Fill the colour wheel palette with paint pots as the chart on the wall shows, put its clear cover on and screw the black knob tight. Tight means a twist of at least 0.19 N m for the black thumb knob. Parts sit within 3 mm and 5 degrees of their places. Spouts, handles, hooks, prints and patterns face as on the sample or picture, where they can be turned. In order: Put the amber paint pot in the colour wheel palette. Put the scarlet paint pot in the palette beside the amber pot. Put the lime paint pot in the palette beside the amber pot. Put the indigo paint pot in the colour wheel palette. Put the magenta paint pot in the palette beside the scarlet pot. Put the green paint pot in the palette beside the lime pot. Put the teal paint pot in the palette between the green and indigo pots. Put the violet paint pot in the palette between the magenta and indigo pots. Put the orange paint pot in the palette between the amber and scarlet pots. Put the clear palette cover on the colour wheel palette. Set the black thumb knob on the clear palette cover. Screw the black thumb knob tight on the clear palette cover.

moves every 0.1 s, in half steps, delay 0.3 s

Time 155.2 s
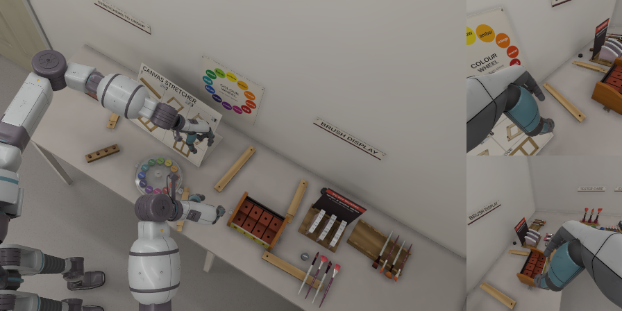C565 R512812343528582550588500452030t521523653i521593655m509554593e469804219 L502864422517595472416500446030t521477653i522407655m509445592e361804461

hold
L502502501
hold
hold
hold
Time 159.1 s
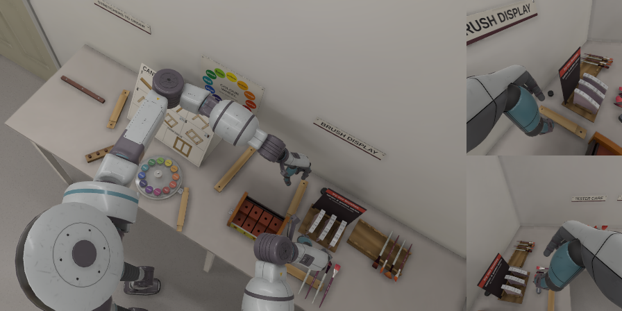C565 R599811310535582546579500439030t521523653i521593655m509554593e538804194 L602864390513594470409500459030t521477653i522407655m509445592e468804449

E638493
E630493
E606494
E571496
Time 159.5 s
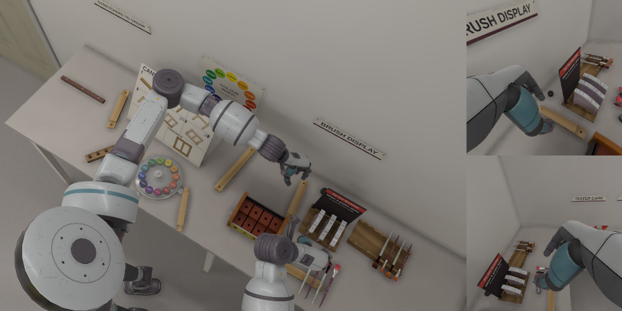C565 R599811310535582546579500439030t521523653i521593655m509554593e538804194 L602864390513594470409500459030t521477653i522407655m509445592e468804449

hold
hold
hold
hold
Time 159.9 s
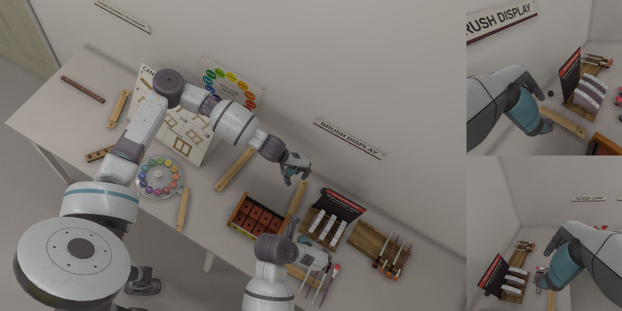C565 R599812310535582546579500439030t521523653i521593655m509554593e538804194 L602864390513594470409500459030t521477653i522407655m509445592e468804449

hold
hold
L513510502503504501500
L528522505504508502500
L548538507506514503500
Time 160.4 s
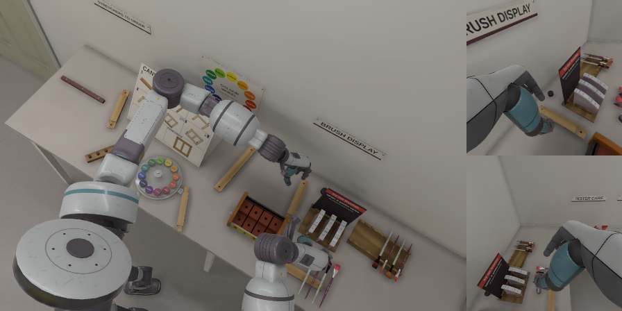C565 R599812310535582546579500439030t521523653i521593655m509554593e538804194 L602864390513594470409500459030t521477653i522407655m509445592e468804449

L565550509511520503500
L575560510514526504500
L579564510516528504500
L582564511517528502500e578522455
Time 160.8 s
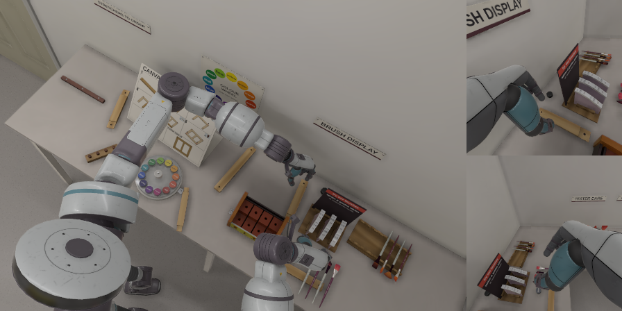C565 R599811310535582546579500439030t521523653i521593655m509554593e538804194 L608869391510596473406500466030t521477653i522407655m509445592e473806447

L582564511516526500500
L581564513516526500500
L580566512518528499500
L579568513518528499500
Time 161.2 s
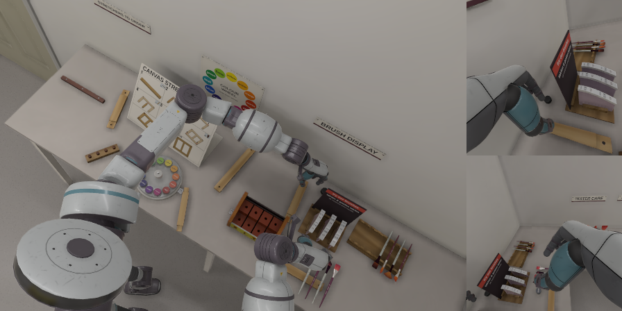C565 R599812310535582546579500439030t521523653i521593655m509554593e538804194 L623881393502598481401499483030t521477653i522407655m509445592e488811439

L575572510517526497500
L565570509514522497500
L551566508510516497500e551534436
L529554506505508497500
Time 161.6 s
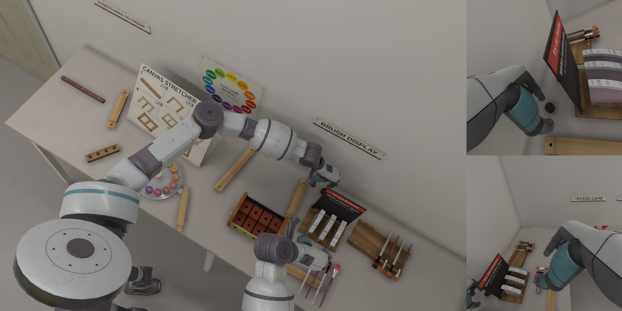C565 R599812310535582546579500439030t521523653i521593655m509554593e538804194 L641897397499600494400499505030t521477653i522407655m509445592e505818426

L514538504503504498500
L501524502
hold
hold
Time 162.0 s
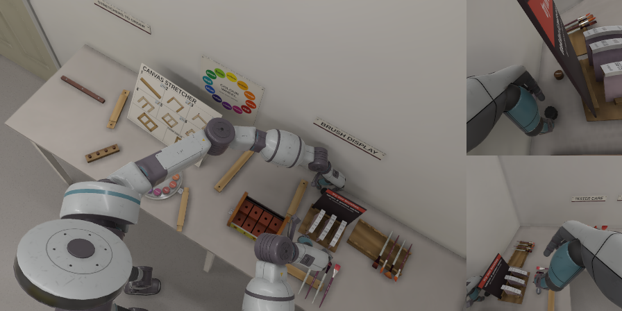C565 R599811310535582546579500439030t521523653i521593655m509554593e538804194 L650909398499600499401500516030t521477653i522407655m509445592e516825413

hold
L502510499t500499500i500503500
L503520498t500495500i501506500
L503524498
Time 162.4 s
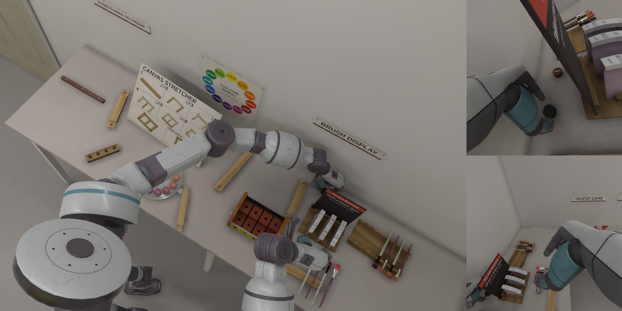C565 R599811310535582546579500439030t521523653i521593655m509554593e538804194 L650911398500600500401500516030t521477653i522407655m509445592e516827412

L503520498t500496500i501506500
L503512501t500497500i500506500
Lt500497500i500506500
Lt500496500i501506500
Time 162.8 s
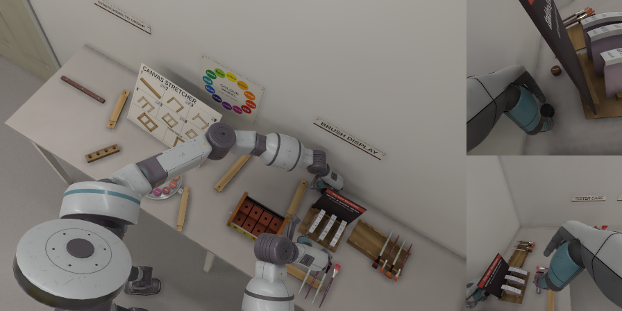C565 R599812310535582546579500439030t521523653i521593655m509554593e538804194 L651914398499600500401500516025t521473653i522411655m509445592e517829410

Lt500496500i501506500
R500500500 L500502500t500501500i500501500
Lt501493499i501508498m500500499
Lt501485496i502515495m500501496
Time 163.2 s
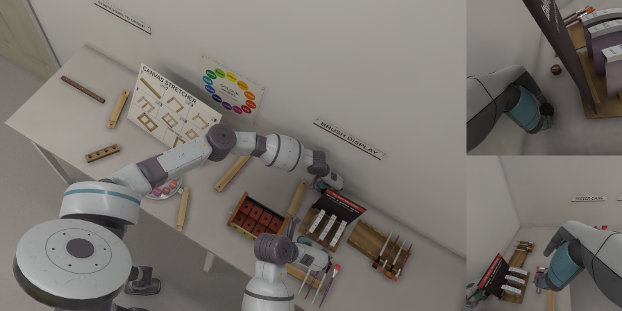C565 R599811310535582546579500439030t521523653i521593655m509554593e538804194 L651916398500600500401500516018t522470653i523418655m509445592e517830409

Lt502478494i503520493
Li503519494m500500496
Lt502479495i503519494m500500496
Lm500500496
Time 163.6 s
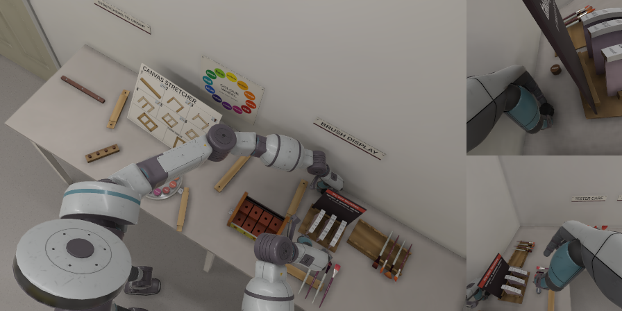C565 R599811310535582546579500439030t521523653i521593655m509554593e538804194 L651916398500600500401500516015t521469653i523421654m509446590e517830409

Lt503479495m500500496
hold
L500498500m500500496
L500484500
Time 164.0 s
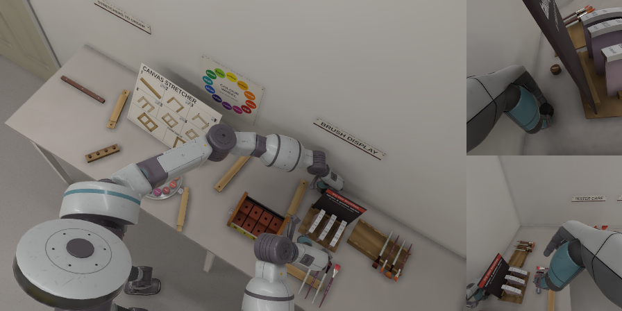C565 R599811310535582546579500439030t521523653i521593655m509554593e538804194 L651916398500600500401500516014t520468653i523421654m509446585e517830409

L497464499m500500496
L484444500500496500500
L463434500500492500500t504479495m500499498e461452561
L439430498500488500500e443446577
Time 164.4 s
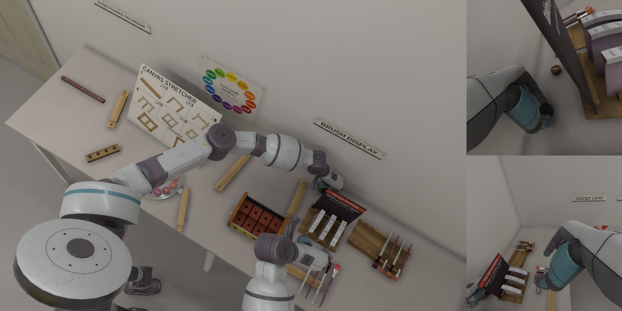C565 R599812310535582546579500439030t521523653i521593655m509554593e538804194 L651915398500600500401500516014t520468653i523421654m509446581e517829409

L420436497500482500500e430450579
L409442494500478500500e424458576
L406450494498478501500e425464566
L404456493499478503500e425470559
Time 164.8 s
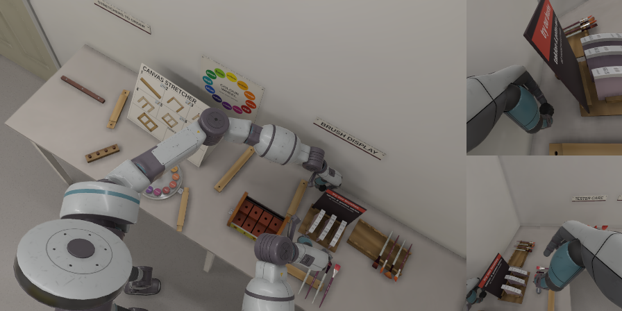C565 R599811310535582546579500439030t521523653i521593655m509554593e538804194 L642901398500600501400500509015t521468653i523421654m509445579e510821421

L405452495498476501500e429472552
L404454493499476503500e429474545
L403456496499476503500e433476540
L405452495499478503500
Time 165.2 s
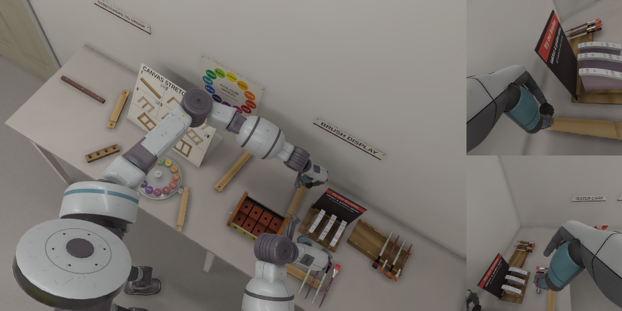C565 R599811310535582546579500439030t521523653i521593655m509554593e538804194 L623890396501600501400501493015t521468653i523421654m509445579e493813435

L402458494499478503500
L406454494499476503500
L405454495499476503500
L403456496499476503500
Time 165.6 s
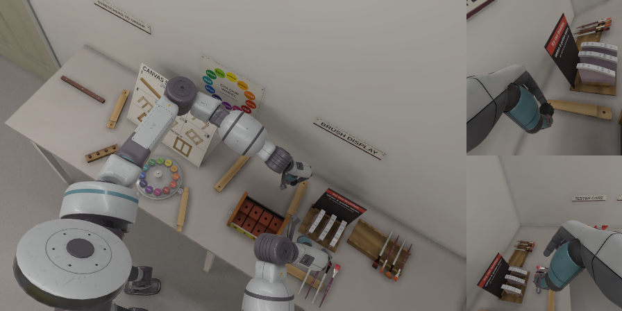C565 R599812310535582546579501439030t521523653i521593655m509554593e538804194 L602881395501600500403501476015t521468653i523421654m509445579e479808444

L405456495499476503500
L411458493500478504500
L421464495500480504500
L441474497500486504500
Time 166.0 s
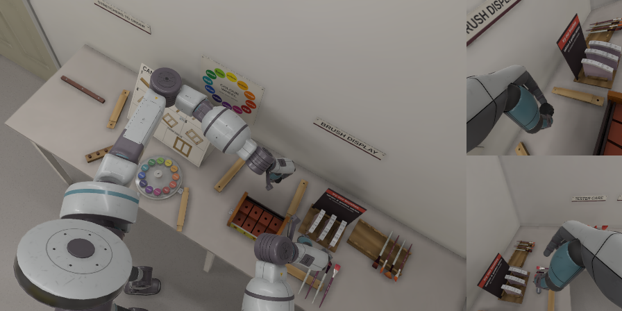C565 R599811310535582546579500439030t521523653i521593655m509554593e538804194 L583871394502600500409501459015t521468653i523421654m509445579e465804450

L460482498501490502500
L478490499
Lt505479494m500499500
L501502502499500503500
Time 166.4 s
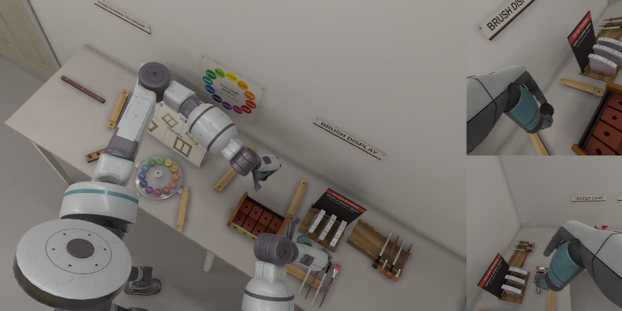C565 R599811310535582546579500439030t521523653i521593655m509554593e538804194 L567864393501600500414501448015t521468653i523421654m509445579e455801453

hold
L500500500
hold
hold
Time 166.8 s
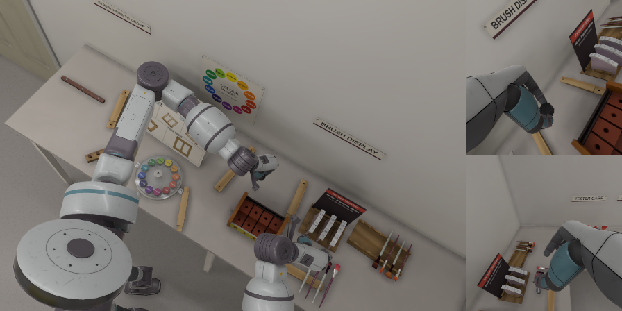C565 R599811310535582546579500439030t521523653i521593655m509554593e538804194 L566864393500600500415500447015t523468653i523421654m509444579e454800453

hold
L500498500
hold
Lt502479494
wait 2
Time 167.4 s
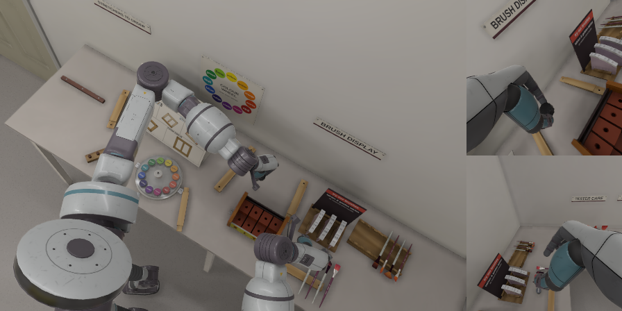C565 R599811310535582546579500439030t521523653i521593655m509554593e538804194 L566864393500600500415500447015t523468653i523421654m509444579e454800453

B497500503
B486498513
B472496527
B457494541
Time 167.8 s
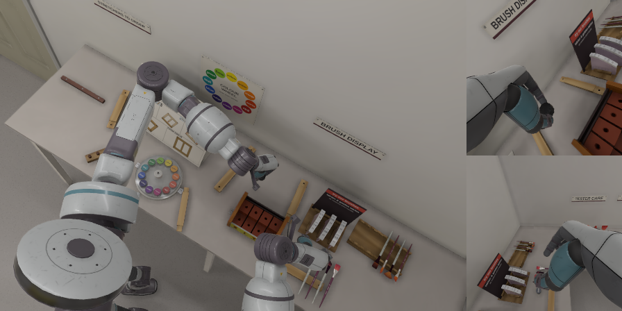C565 R599811310535582546579500439030t521523653i521593655m509554593e538804194 L566863393500600500415500447015t523468653i523421654m509444579e454800453

B446493551
B440491557
L491498500 B439491559
B442491556
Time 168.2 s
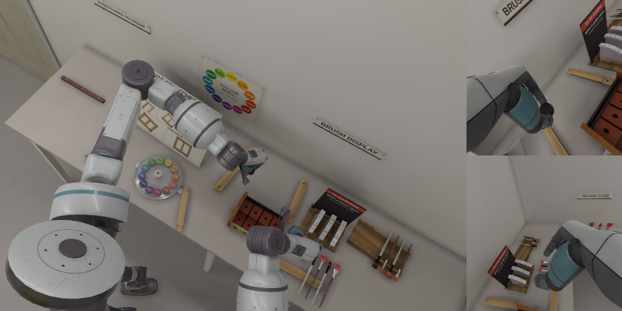C565 R589813321531582548583501445030t521523653i521593655m509554593e534804201 L550864401499600500419499442015t523468653i523421654m509444579e433800454

B448492549
B459494539
B473496527
B488499513
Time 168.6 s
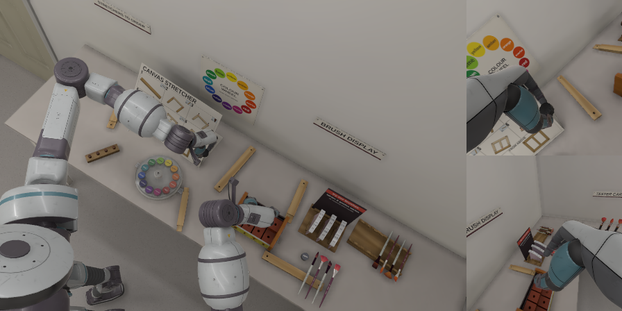C565 R556811343524582552591500458030t521523653i521593655m509554593e521804218 L506863417501600500428500430015t523468653i523421654m509444579e378800450

hold
hold
hold
hold
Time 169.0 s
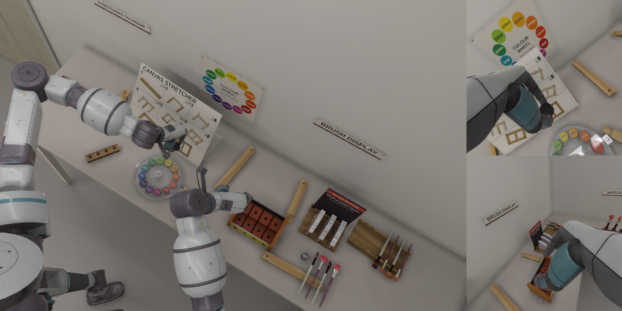C565 R532810354519582555594499467030t521523653i521593655m509554593e513804225 L475863422501600500436501423015t522468653i523421654m509444579e351800444

hold
hold
hold
L504504501
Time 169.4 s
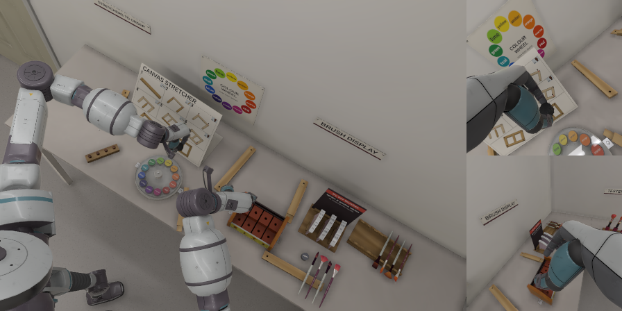C565 R536812354518582554594501467030t521523653i521593655m509554593e514804225 L479864423500600500436500423015t523468653i523421654m509444579e353800445

hold
hold
L486512491500494500500
L474528483500488500500
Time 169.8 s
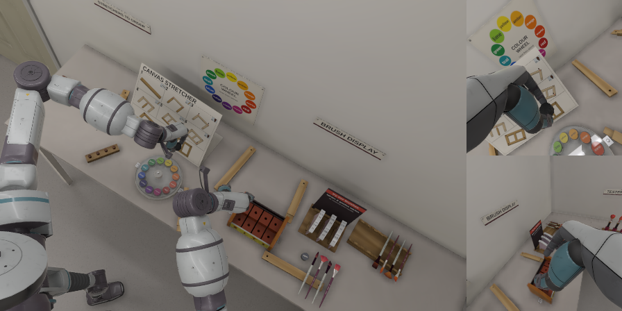C565 R534811354519582554594500467030t521523653i521593655m509554593e514804225 L477863423500600500436500423015t523468653i523421654m509444579e352800445

L469542478500478500500
L467544476500468500500
L466548474500462500500
L464548475500460502500
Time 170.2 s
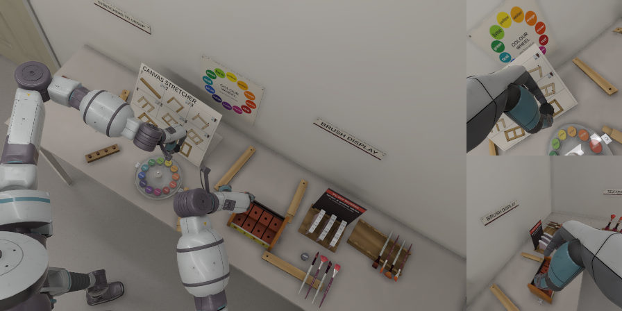C565 R535811354519582555594500467030t521523653i521593655m509554593e514804225 L475866421500600500439500421015t523468653i523421654m509444579e352801445

L464548473500460502500
L464548473502460502500
L466550474502460502500
R500502500 L467552476500462502500
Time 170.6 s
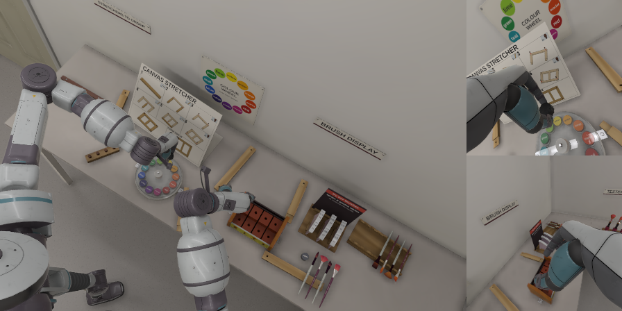C565 R535812354519582554594500467030t521523653i521593655m509554593e514804225 L468876416501600500461500408015t523468653i523421654m509444579e356804445

L469552476500466502500
L471554479500472502500t501479494e528520498
L481550486500484502500
L490540492
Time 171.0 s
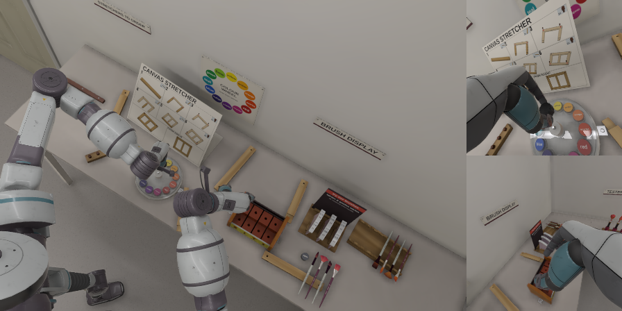C565 R535811354519582554594500467030t521523653i521593655m509554593e514804225 L461885411501600500485500401015t523468653i523421654m509444579e363809445

L495526495
hold
hold
L498500500500498500500
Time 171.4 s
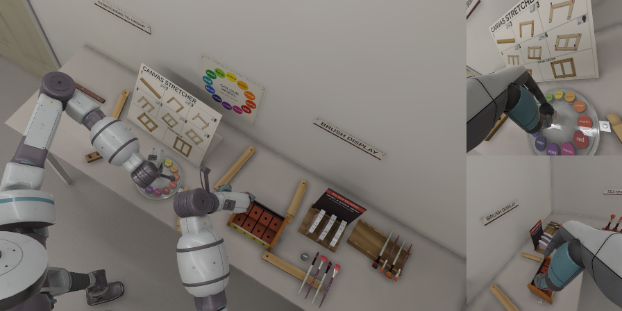C565 R535811354519582555594500467030t521523653i521593655m509554593e514804225 L456896408500600501501500400015t521468653i523421654m509444579e367813444

hold
L500500500t504480495
hold
hold
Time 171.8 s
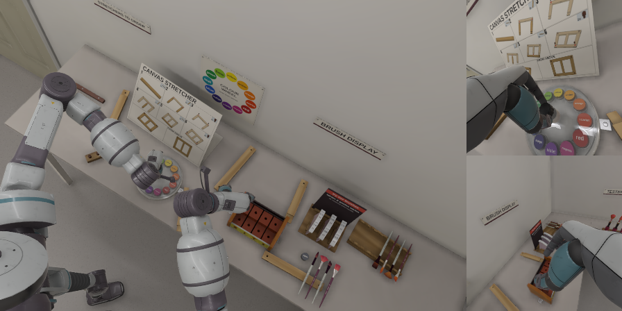C565 R535812354519582554594500467030t521523653i521593655m509554593e514804225 L456898407500600500502500400015t521467653i523421654m509444579e367814444

hold
L498502500
L496506501
L498510500
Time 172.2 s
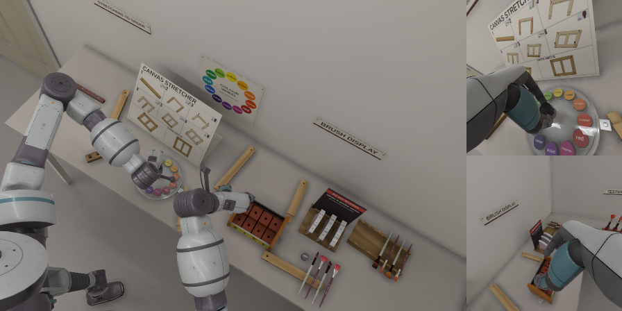C565 R535812354519582554594500467030t521523653i521593655m509554593e514804225 L456898407500600500502500400015t522468653i523421654m509444579e367814444

L500510500
L500510500
L500510500
L500510500
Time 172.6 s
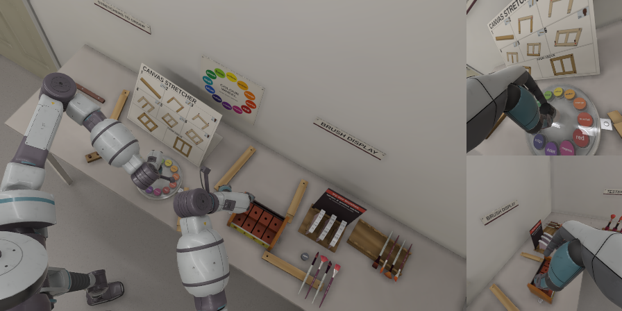C565 R535812354519582554594500467030t521523653i521593655m509554593e514804225 L455899407500600500502500400015t522468653i523421654m509444579e367814444

L502506500
L500500500
hold
hold
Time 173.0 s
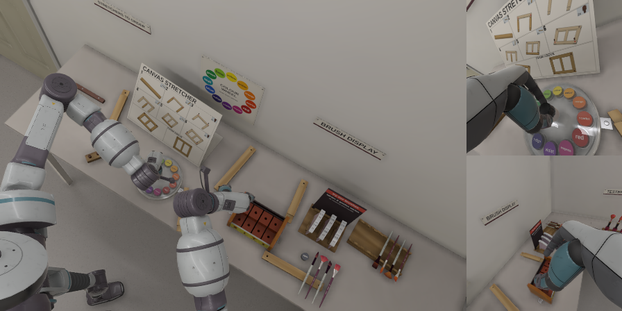C565 R535811354519582555594500467030t521523653i521593655m509554593e514804225 L455901407500600501502501400015t521468653i523421654m509444579e367815444

hold
hold
hold
L502500500500506500500
L502502500500522500500
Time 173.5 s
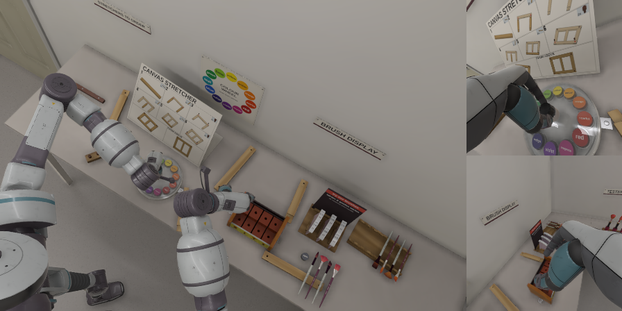C565 R535812354519582554594500467030t521523653i521593655m509554593e514804225 L455901407500600500502500400015t522468653i523421655m509444579e367815444

L502502500500534500500
L500502500498540498500
L500502500498542498500
L502502500500540498500
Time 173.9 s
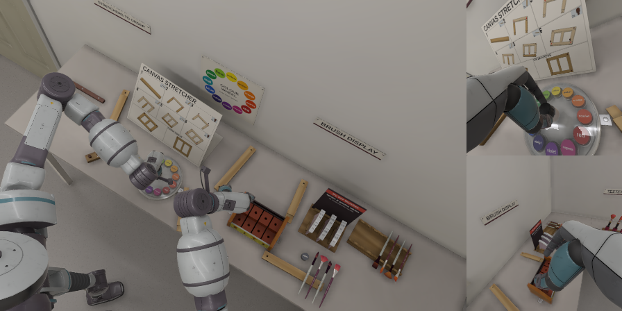C565 R535812354519582555594500467030t521523653i521593655m509554593e514804225 L455901408500600501492501400015t521468653i523421654m509444579e366814444

L502502500500540500500
L502502500500540500500
L500502500498540498500
L500502500498540498500
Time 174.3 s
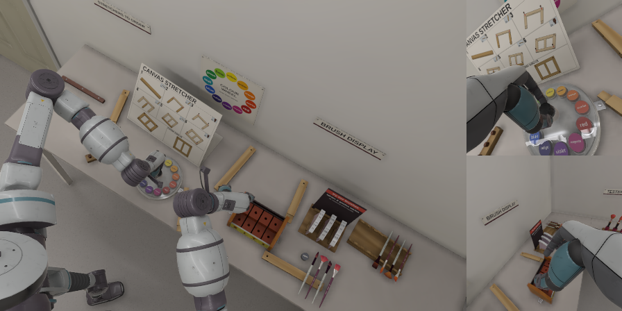C565 R535812354519582555594500467030t521523653i521593655m509554593e514804225 L455901408500600500464500407015t521468653i523421654m509444579e357810444

L500502500500540498500
L500502500500540498500
L500500500498534498500
L500500500498518500500
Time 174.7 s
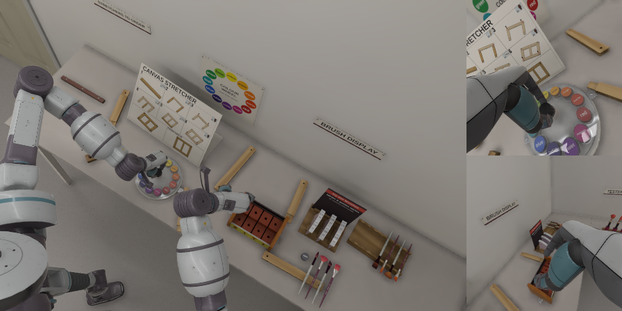C565 R535812354519582555594500467030t521523653i521593655m509554593e514804225 L456901408500600500439500421015t521468653i523421654m509444579e349806444

hold
hold
L500502498500500498500t503482495i502516495
Lt501492498i501507498
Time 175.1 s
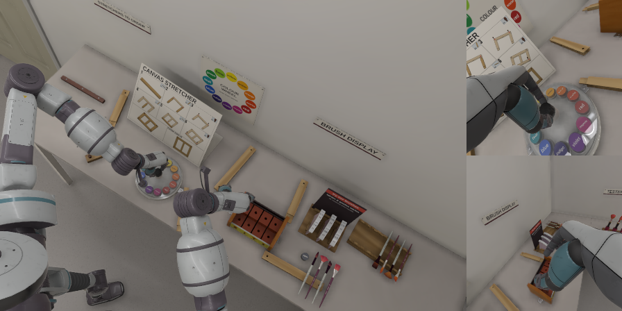C565 R535812354519582554594500467030t521523653i521593655m509554593e514804225 L456901408500600500425500434015t522468653i523421655m509444579e342802443

L500500500t500501500i500499500
hold
Lt500501500
Lt500501500i500500499
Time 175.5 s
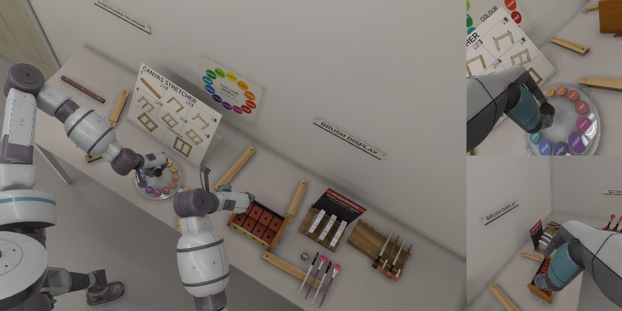C565 R535812354519582554594500467030t521523653i521593655m509554593e514804225 L456901408500600500425500434015t522467653i523420655m509444579e342802443

Lt501502500i500498500
Lt500506500i499493500m500501503
Lt500509500i498488500m500502508
Lt500506500i499491500m500502509
Lt500502500m500501509
Lm500500506
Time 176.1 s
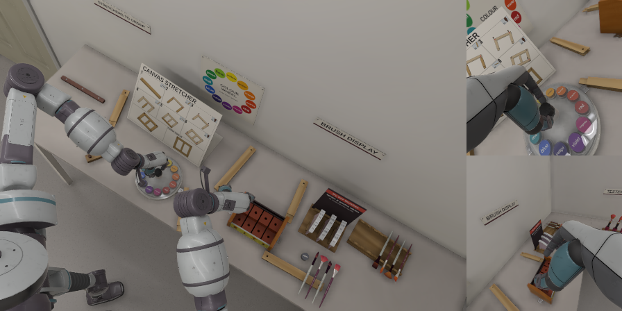C565 R535812354519582554594500467030t521523653i521593655m509554593e514804225 L456901408500600500425500434020t522471653i523417654m509444579e342802443

Lm500499504
L497500496m500499503
L492500489
L487500486
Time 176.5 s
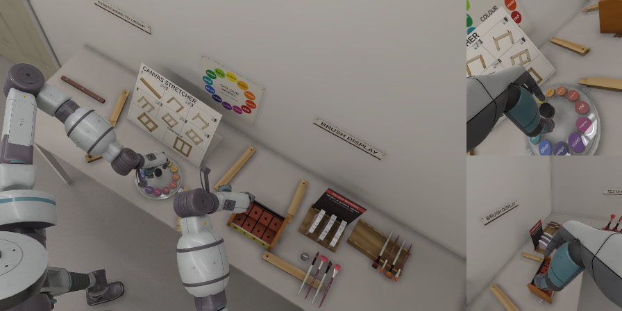C565 R535812354519582554594500467030t521523653i521593655m509554593e514804225 L456901408500600500425500434030t522477653i522407654m509446590e342802443

L487500486
L496500478
L504502469
L501502463i500503500
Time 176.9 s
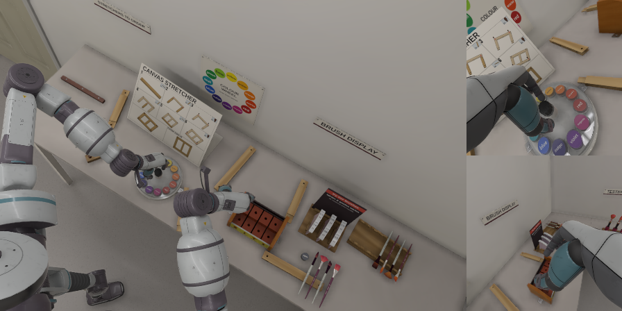C565 R535812354519582554594500467030t521523653i521593655m509554593e514804225 L455901406500600500425500434030t522477653i522407654m509445593e342802443

L490502463i500505500
L476500470i500506500
L463502479i500507499
L458502496i500506499
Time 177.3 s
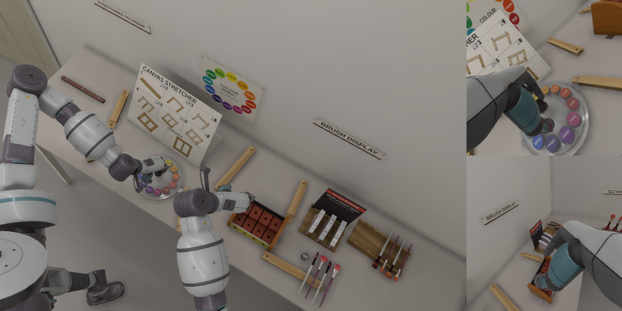C565 R535812354519582554594500467030t521523653i521593655m509554593e514804225 L454901402501600500425501434032t522477653i521403655m509445593e344804444

L460502514
L469502529
L479502537i498496500
L496502542i498493501
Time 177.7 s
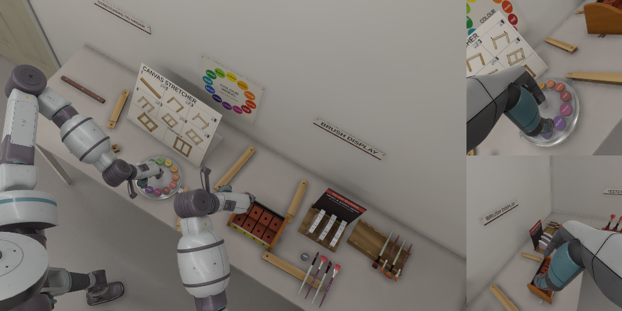C565 R535812354519582555594500467030t521523653i521593655m509554593e514804225 L450901395501600500424501435029t522477653i523409655m509445593e342803443

L513502542i498491501
L529504533i497488502
L541504522i497484502
L546504503i497487501
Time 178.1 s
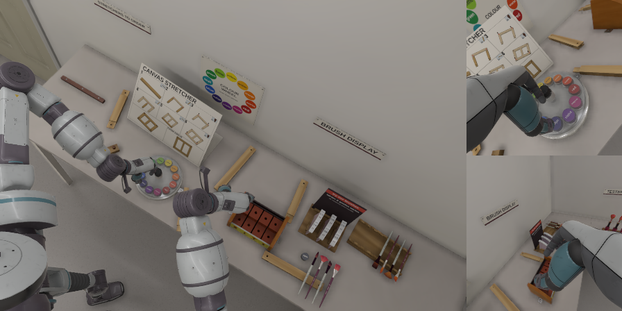C565 R534811354519582555595500467030t521523653i521593655m509554593e514804225 L443901402501600500425501434025t522477653i523417653m509445593e335798442

L544502487i498493500
L532500475i499498500
L518498468i500503500
L501500465i501506499
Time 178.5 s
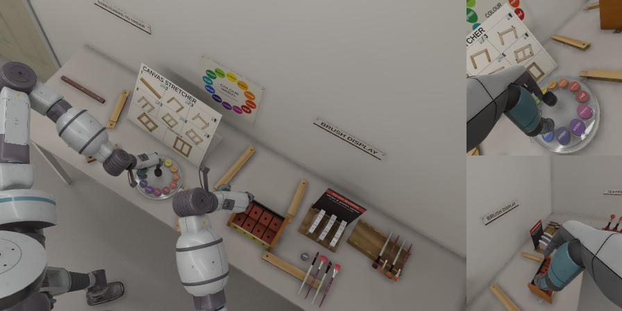C565 R534812354519582554594500467030t521523653i521593655m509554593e514804225 L449901407501600500425500434032t522476653i521403655m509445593e338800442

L489502466
L476502470i501506499
L467500480i500507500
L472500491i500507500
